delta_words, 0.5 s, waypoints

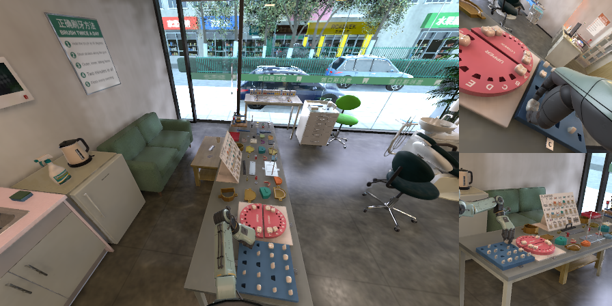R 91 917 422, 0 100 0, 99 0 -16, 14, tips 20 31 148, 20 78 149, 8 52 86, -13 48 76. Base. Head 5 36. Camera 939, 0 59 81, 100 0 0

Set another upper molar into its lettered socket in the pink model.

R right 4 up 35 away 9 ccw 4 close 14t501516496i502486496m500500492r500501494 B500500500
